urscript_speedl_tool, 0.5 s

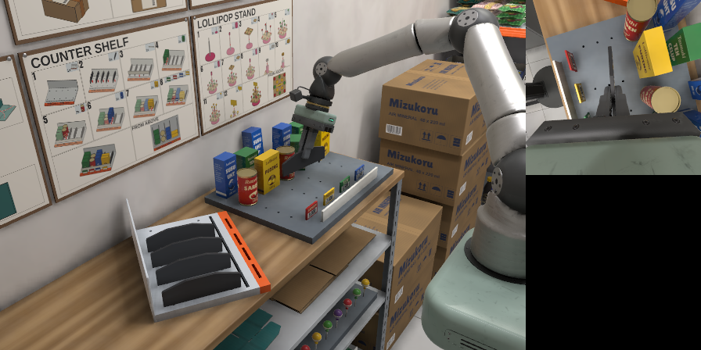R 92 557 1216, -29 92 -26, -67 0 74, 5. Base. Camera 688, -1 45 89, 100 3 0

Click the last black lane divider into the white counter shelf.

speedl(in_tool([0.223, 0.010, 0.092, -0.09, 0.00, 0.22]), a=5)
rq_move(255)
set_base([0.000, 0.000, 0.000])
